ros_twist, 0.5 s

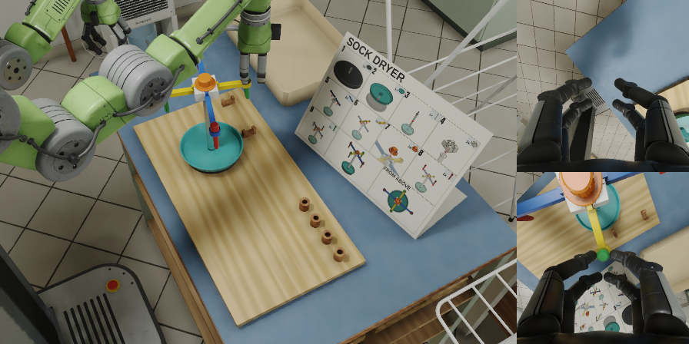R 608 -9 271, -3 0 -100, 51 86 -1, 18, tips 18 -16 147, 18 18 147, -18 8 143, -18 -9 143. L 384 375 154, 0 0 -100, 82 -58 0, 31, tips 19 24 147, 18 -24 147, -18 -24 147, -18 24 147. Base. Camera 190 -810 1108, 29 53 -80, 88 -47 0

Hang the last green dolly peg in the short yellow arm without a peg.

right_twist: {linear: {x: 0.001, y: 0.001, z: 0.141}, angular: {x: 0.00, y: 0.00, z: 0.00}}
right_gripper: {position: 0.051}
right_thumb: {thumb_x: 0.002, thumb_y: -0.032, thumb_z: 0.000}
right_index: {index_x: 0.000, index_y: 0.031, index_z: 0.001}
right_middle: {middle_x: 0.000, middle_y: 0.043, middle_z: 0.007}
right_ring: {ring_x: 0.000, ring_y: -0.043, ring_z: 0.007}
left_twist: {linear: {x: 0.000, y: 0.000, z: 0.000}, angular: {x: 0.00, y: 0.00, z: 0.00}}
left_gripper: {position: 0.031}
left_thumb: {thumb_x: 0.000, thumb_y: 0.000, thumb_z: 0.000}
left_index: {index_x: 0.000, index_y: 0.000, index_z: 0.000}
left_middle: {middle_x: 0.000, middle_y: 0.000, middle_z: 0.000}
left_ring: {ring_x: 0.000, ring_y: 0.000, ring_z: 0.000}
cmd_vel: {linear: {x: 0.000, y: 0.000}, angular: {z: 0.000}}
